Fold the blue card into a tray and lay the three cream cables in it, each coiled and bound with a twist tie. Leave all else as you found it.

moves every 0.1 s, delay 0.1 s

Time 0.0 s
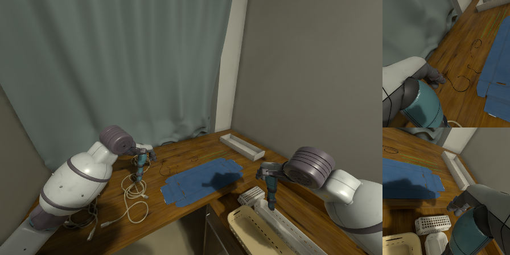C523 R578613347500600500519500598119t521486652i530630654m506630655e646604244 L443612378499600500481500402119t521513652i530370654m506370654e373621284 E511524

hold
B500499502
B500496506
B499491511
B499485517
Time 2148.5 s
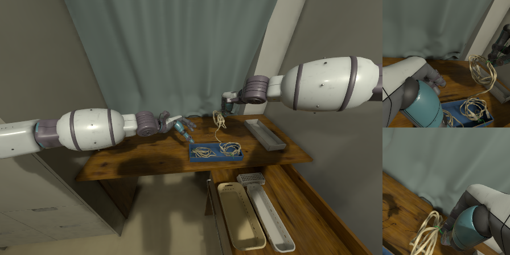C535 R546586407495597526481474595000t518550653i525562654m509556579e638512294 L500606385576564493491500400102t522506654i527376655m505391655e361553302 E500536

hold
hold
Lm500498500
R500500500500501500500 L500500500500500499500t500494502i500502501m500503501
R499499499499506502500 L501499502500500497500i500505501m500506500
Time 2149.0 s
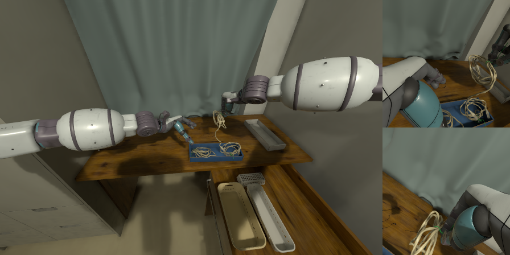C535 R546586407495597526481474595000t518550653i525562654m509556579e638512294 L500606385576564493491500400119t521514652i530370654m506370654e361553302 E500536

R499499498499511503500 L501499503500499496500i500504501
R498499498499513503500 L502498504500499495500i500504500m500504500
R498499498498514503500 L502498504500499494500t500497501i500502501m500500501
R498499498498514504500 L502499504500500494500t500501500i500501500m500502500
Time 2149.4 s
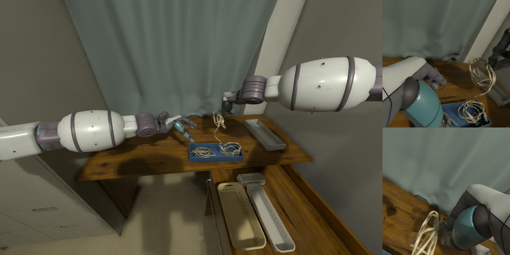C535 R546586406495597525492474596000t518550653i525562654m509556579e637513295 L501606386579561494492500400112t521508654i530375655m506375654e361555301 E500536

R498499498499514504500 L501499504500500494500t500498500i500504500m500505500
R499500498499514503500 L501498504499499494500i500503499m500504499
R500500498498514503500 L502499504499499494500t500496499i500504499m500505500
R499499498498513503500e489493508 L502499504500499494500t500494499i500504500m500505500
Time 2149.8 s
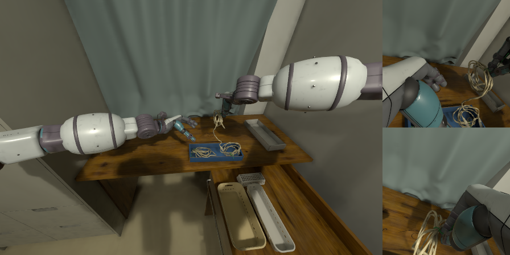C535 R545586405494597524516477596000t518550653i525562654m509556579e635513298 L502604388584553494493500400106t522506654i529380655m506380654e361558301 E500536

R498498498499513503500 L502499504500499494500t500497499i500505500m500505500
R498499498499514503500 L501498504500499495500t500496500i500505500m500505500
R499499498498514503500 L502497504500499494500t500494500i500505500m500505500
R499499498498514503500 L502499504500499494500i500505500m500505500
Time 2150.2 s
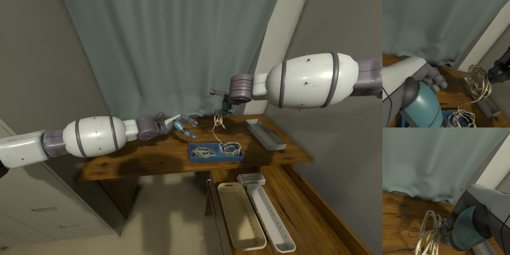C535 R545585404493597523535480591000t518550653i525562654m509556579e631511301 L503603389588547495494501400095t522501653i529385655m506385654e361563300 E500536

R499500498498513503500 L502500504500499494500t500495500i500505500m500505500
R499499498498513503500 L502498505500499494500i500502500m500501500
R499499498498514503500 L502499504499499495500t500493500i500504500m500502500
R499499498499514503500 L502498504500499494500t500498500i500502500
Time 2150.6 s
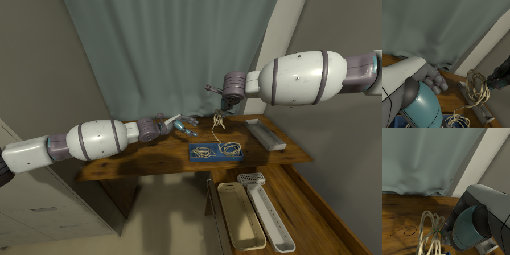C535 R544585403493597522553485583000t518550653i525562654m509556579e627510305 L504602391592539496495501400084t522495653i529391654m506390654e362568300 E500536

R498499498499514503500 L502499504500499494500t500496500i500505500m500505500
R498500498498513503500 L502500504500499494500t500496500i500504500m499505500
R499499498498513503500 L502498504500499494500t500495500i500505500m499505500
R499499498498514503500 L502499504500499494500t500495500i501505500m500505500
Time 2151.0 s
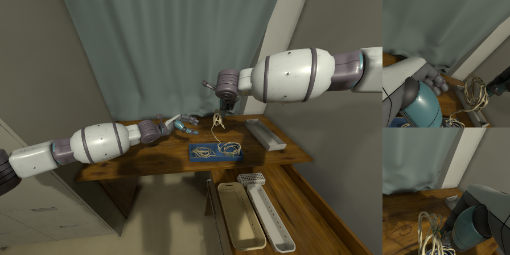C535 R544584402492597522570490571000t518550653i525562654m509556579e623510308 L505601393595532497496501400075t522490653i529395654m506394654e363574299 E500536

R499499498499514503500 L502499504500499495500t500495500i501505500m500505500
R499499498499514503500e488496507 L502499504500500495500i500504500m500505500
R499500498498514503500 L502498504500500494500t500498500i500502500m500501500
R499498498498513503500 L503498504499499494500t500493500i500505500m500502500
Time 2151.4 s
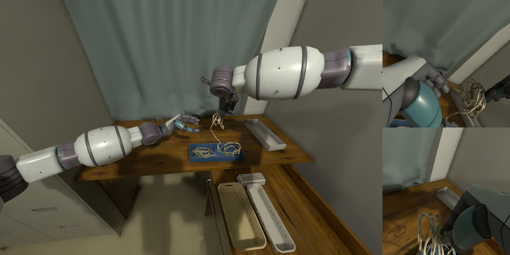C535 R544584402491597522581494558000t518550653i525562654m509556579e618510311 L506601394597525498497501400065t522485653i530400654m506399654e364579299 E500536

R499501498498513503500 L503500504499499494500t500498500i500503500m500503500
R499499498498514503500 L503499504500499494500t500496500i500505500m500505500
R498498498498514504500 L502499504500499494500t500497500i500505500m500506500
R499499498499513504500 L502499504500499494500i500505500m500505500
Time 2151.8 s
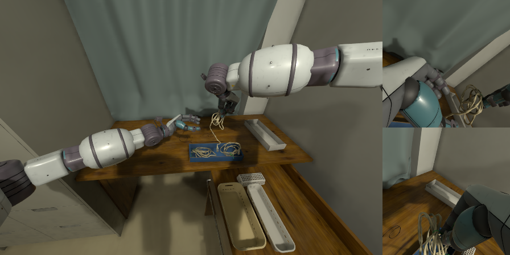C535 R543584401491597521591500541000t518550653i525562654m509556579e614510314 L507600396599517498498500400056t522480653i530404655m506402654e367584298 E500536

R499499498499513503500 L502498504500499494500t500496500i500505500m500505500
R499499498498514503500 L503499504500499495500t500496500m500505500
R499499498498513503500 L502499504500499495500
R499500499 L501500503t499500500m501500500
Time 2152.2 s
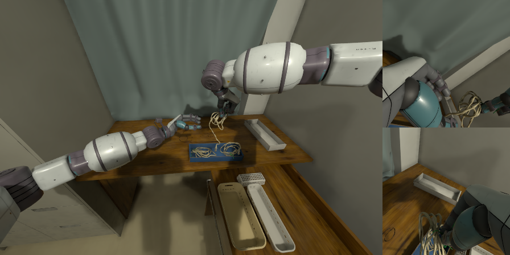C535 R543584400489597521598506519000t518550653i525562654m509556579e611511316 L508599398600508499499500400045t522476653i530411655m506410654e369591298 E500536

Lt500496500i500504500m500501500
R500500500500500500500 Lt500499500i500501500
Lt500498500i500501500
Li500498500
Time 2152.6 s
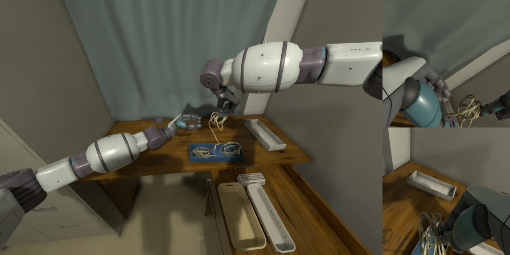C535 R542584400489597521599508513000t518550653i525562654m509556579e610511317 L509598399600505500500500400041t522474653i530413655m506411654e370592297 E500536

hold
Lt500499500
hold
hold
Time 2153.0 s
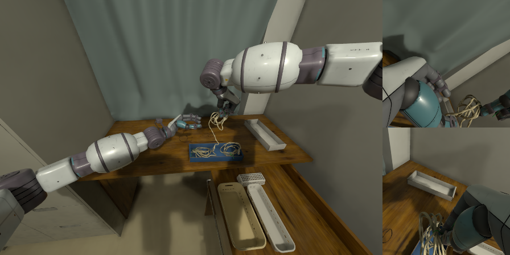C535 R542584400489597521599508513000t518550653i525562654m509556579e610511317 L509599399600505500500500400041t522473653i530412655m506412654e370593297 E500536

hold
hold
hold
hold
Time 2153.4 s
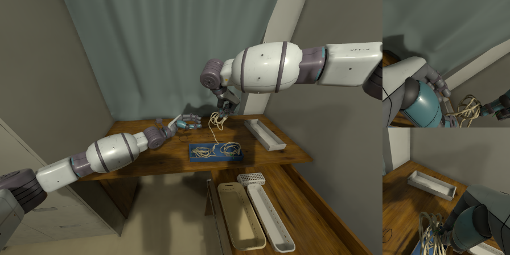C535 R542584400489597521599508513000t518550653i525562654m509556579e610511317 L509598399600505500500500400040t522472653i530412655m506412654e370593297 E500536

L506499496500497500500t500503500i500497500m500496500
L507498495500494500500t500505500i500495500m500495500
L507499494500492500500m500495500e523560475
L505496495500491499500e526555476
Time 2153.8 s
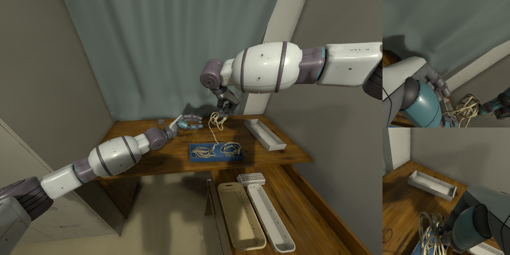C535 R542584400489597521599508513000t518550653i525562654m509556579e610512317 L511599398600506504504500400045t522475653i530409655m506409654e373603293 E500536

L508497493500488499500e538562472
L511497491500484499500e553571467
L514495491500482499500
L514495491500482499500
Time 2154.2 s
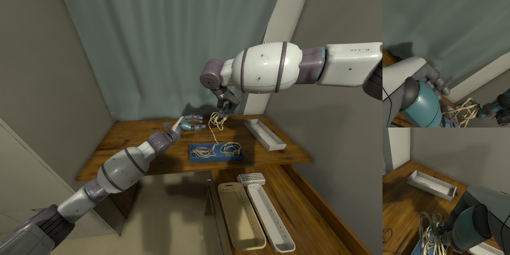C535 R542584400489597521599508513000t518550653i525562654m509556579e610512317 L514597396598506520520500402050t522477653i530407655m506407654e388627282 E500536

L514495493500485499500
L514496495500487499500
L513497498500490500500
L513499499500492500500
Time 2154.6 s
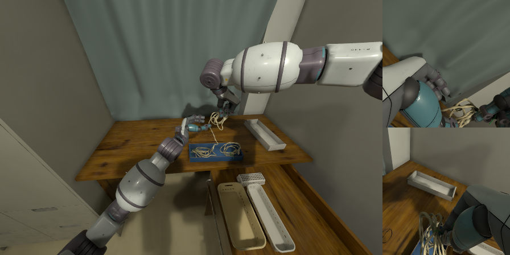C535 R542584400489597521599508513000t518550653i525562654m509556579e610511317 L517595394592505539539500408050t522477653i530407655m506406654e412646272 E500536

L512498501501494500500e528508496
L512500502e515502502
L511499504e508499506
L510501505e509499505
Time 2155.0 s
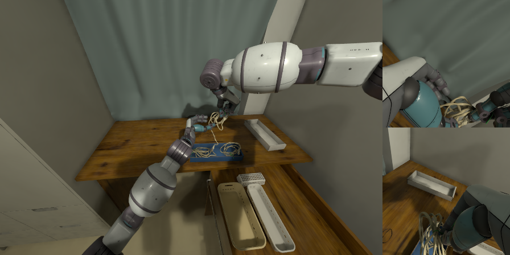C535 R542584400489597521599508513000t518550653i525562654m509556579e610511317 L523594394587505548548501412050t522477653i530407655m506406654e424650270 E500536

L510501505e510500504
R500499500 L510500505e509499504
L509501504e509499504
L509500505e509499505
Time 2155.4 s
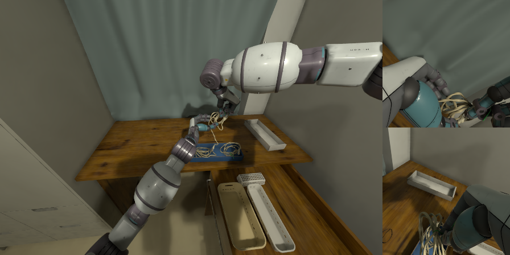C535 R542584400489597521599508513000t518550653i525562654m509556579e610512317 L527595396587505548548500412050t522477653i530407655m506406654e428650272 E500536

L509501505e509499505
L509500505e509499505
L507499504e507499503
Le504500501
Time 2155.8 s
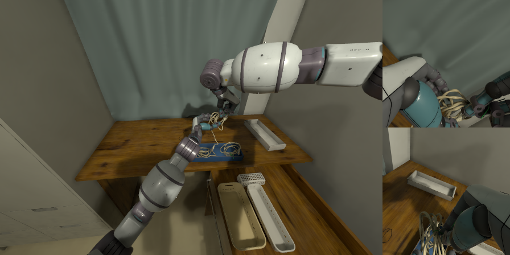C535 R542584400489597521599508513000t518550653i525562654m509556579e610511317 L530595398587505548548501412050t522477653i530407655m506406654e431650274 E500536

hold
Lt500498500i500501500m500501500
Lt500494500i500504500m500504500
Lt500491500i500508500m500508500
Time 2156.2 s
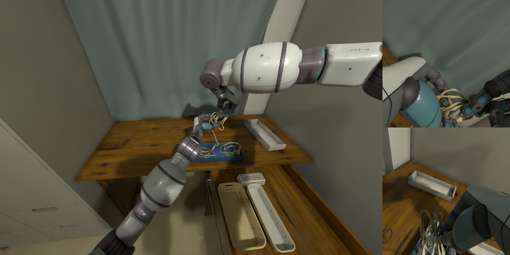C535 R542584400489597521599508513000t518550653i525562654m509556579e610511317 L532595399587505548548501412050t522477653i530407655m506407654e432650275 E500536

Lt500489500i500510500m500510500
Lt500490500i500511500m500511500
Lt500497499i500503499m500501499
Lt501490498i500507498m500503499
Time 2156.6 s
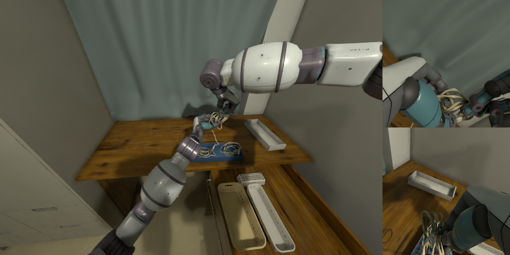C535 R542584400489597521599508513000t518550653i525562654m509556579e610511317 L532595399587505548548501412030t522467653i530416655m506417655e432650275 E500536

Lt501484496i500511497m500504498
Lt501484496m500506499
hold
Lt501491498i499507499m500503500
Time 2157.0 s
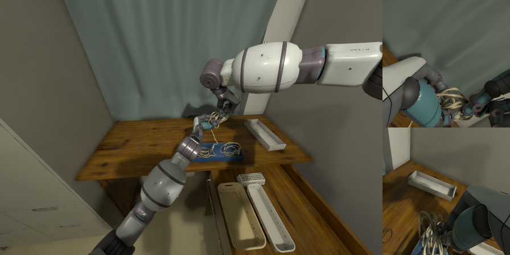C535 R542584400489597521599508513000t518550653i525562654m509556579e610511317 L532595399587505548548501412015t522457651i530423653m506421653e432650275 E500536

hold
Lt501492498i500507498m500503500
Lt500492498i500507498
Lt500496499i500505499
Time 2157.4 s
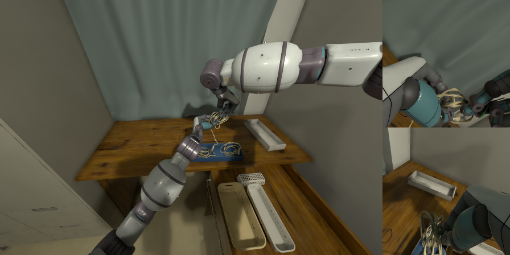C535 R542584400489597521599508513000t518550653i525562654m509556579e610511317 L532595399587505548548501413010t522455651i529424654m506423653e432650275 E500536

Lt500499500i500503500m500501500
Lt499501500i500502500m500500501
Lt499501501i500502500
Lt500501501i500501500
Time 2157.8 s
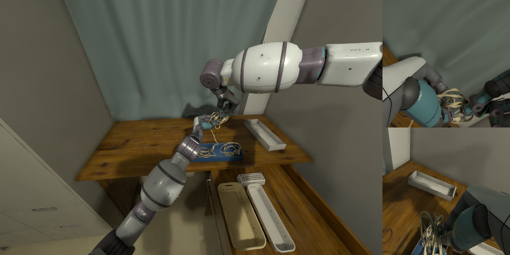C535 R542584400489597521599508513000t518550653i525562654m509556579e610511317 L532595399587505548548501412012t522457652i530424654m506424654e432650275 E500536

hold
Lt500499500i500502500
hold
hold
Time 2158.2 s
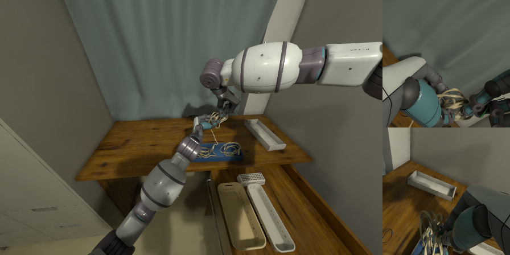C535 R542584400489597521599508513000t518550653i525562654m509556579e610511317 L532595399587505548548501412015t522460653i530423655m506424654e432650275 E500536

hold
Lt500495499i500504499m500502500
Lt501486496i500510497m500505498
L500500499t502476492i499516494m500508497
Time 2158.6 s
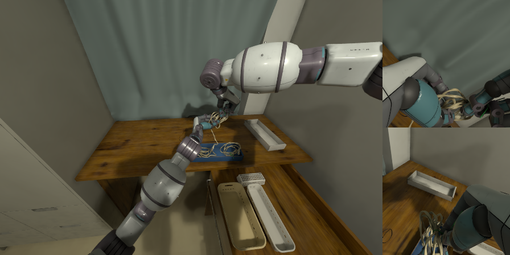C535 R542584400489597521599508513000t518550653i525562654m509556579e610511317 L532595399587505548548501412014t521459653i530424655m506425654e432650275 E500536

Lt503472489i499519493m501509496
hold
L499500500
Lt502480492
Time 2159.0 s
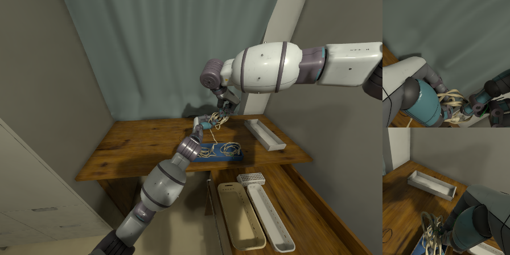C535 R542584400489597521599508513000t518550653i525562654m509556579e610511317 L532595399587505548548501413000t522450651i529431653m506429653e432650274 E500536

Li500514495m500506498
L499500499t502480492
Li500515494m500507497
Lt502479491m500507497
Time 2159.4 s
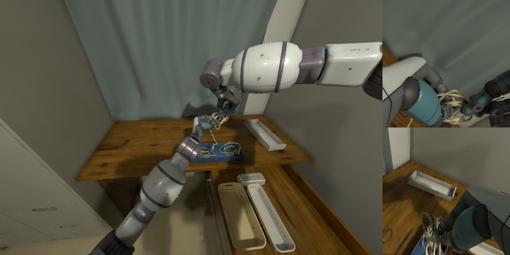C535 R542584400489597521599508513000t518550653i525562654m509556579e610511317 L531595399587505548548501413000t523450651i529430653m506429653e432650274 E500536

L499500500
hold
L499500499
L499500499
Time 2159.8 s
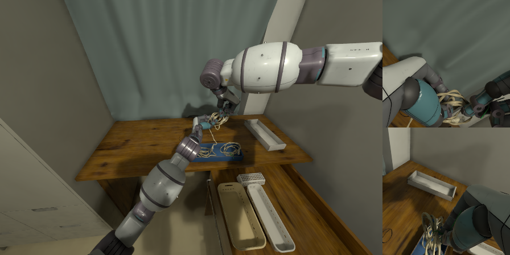C535 R542584400489597521599508513000t518550653i525562654m509556579e610511317 L531595399587505548548501413000t523450651i529431653m506430653e432650274 E500536

hold
hold
hold
hold
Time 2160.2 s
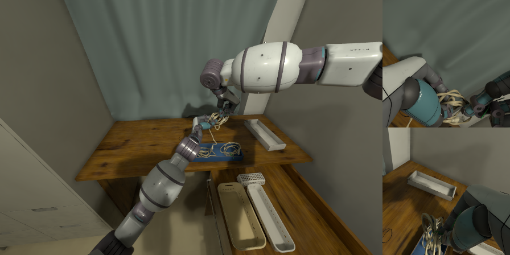C535 R542584400489597521599508513000t518550653i525562654m509556579e610511317 L531595398587505548548501413000t523450651i529431653m506430653e431650274 E500536

hold
R500498501
R500496502
R499494502
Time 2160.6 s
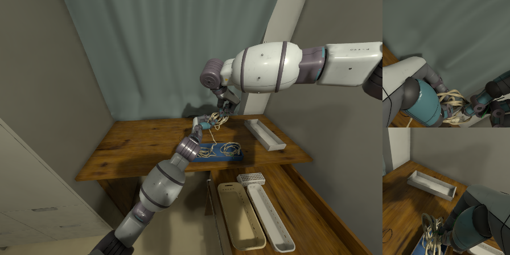C535 R542583400489597521599508513000t518550653i525562654m509556579e610511317 L531595398587505548548501413000t523450651i529431653m506430653e431650274 E500536

R499494502
R499495503
R499495503
R499495503
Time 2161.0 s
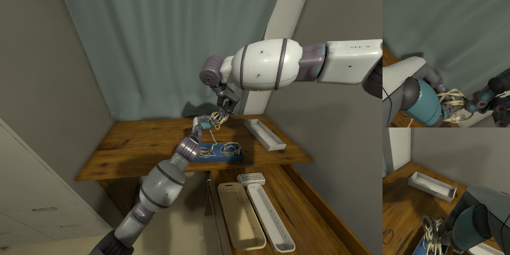C535 R542581401489597521599508513000t518550653i525562654m509556579e609511317 L531595398587505548548501413000t523449651i529431653m506430653e431650274 E500536

R500494502
hold
hold
R500500500
